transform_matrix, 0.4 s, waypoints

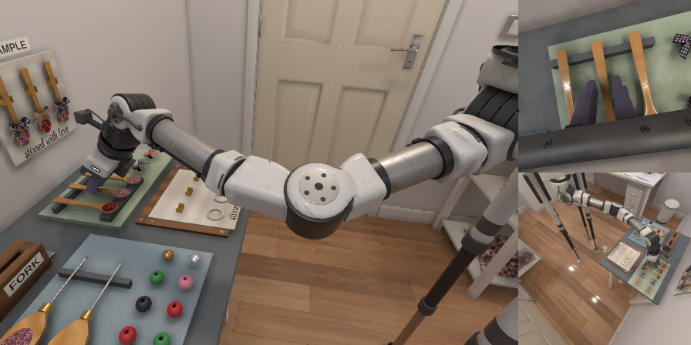R 933 322 44, 51 20 -84, 38 -92 0, 20. Base. Camera 387 598 452, 38 -73 -57, -86 -50 7
matrix: 0.774 0.380 0.506 0.933 0.321 -0.925 0.204 0.322 0.545 0.005 -0.838 0.044; gripper: 0.020
base: 0.000 0.000 0.000

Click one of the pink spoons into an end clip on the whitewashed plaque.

matrix: 0.774 0.380 0.507 0.934 0.321 -0.925 0.204 0.323 0.546 0.005 -0.838 0.042; gripper: 0.000
